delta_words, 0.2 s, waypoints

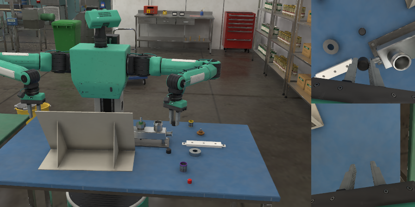R -614 662 1593, 1 100 0, -100 1 8, 33. L 105 652 1512, 0 100 -1, -77 0 64, 25. Base. Camera 1634, 1 34 94, 100 -2 0

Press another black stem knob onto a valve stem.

R away 1 tipaway 0 L left 49 up 22 away 19 tipaway 0 close 15 B500499500
